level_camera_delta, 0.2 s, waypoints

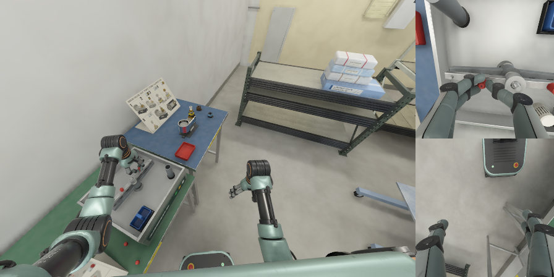R 191 707 277, 0 100 0, -100 0 -7, 126, tips 0 -75 146, 12 74 147, -12 74 147. L -376 677 397, 4 100 7, -40 8 -91, 3, tips 0 9 145, 12 -8 146, -12 -14 146. Base. Camera 1661, 0 74 68, 100 0 0

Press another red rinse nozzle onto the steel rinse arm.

R500500500 L501501502500500500497t500493497i500501500m500510496 B500500500
